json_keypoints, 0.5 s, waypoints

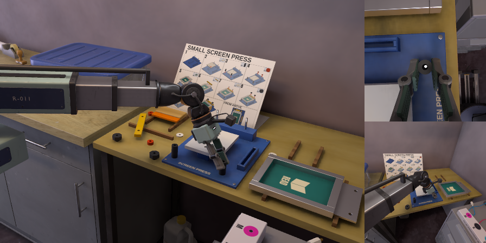R 458 -614 49, -1 -53 -85, -100 0 1, 19. Base. Camera -399 -952 644, 78 44 -45, 51 -86 4
{"arm": {"points": [459.0, -550.9, 150.8, 477.8, -614.3, 48.8, 438.8, -614.2, 49.0]}, "base": [0.0, 0.0, 0.000]}

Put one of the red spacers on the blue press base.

{"arm": {"points": [458.6, -548.7, 163.6, 486.0, -612.4, 61.8, 429.9, -612.3, 62.0]}, "base": [0.0, -0.1, 0.000]}
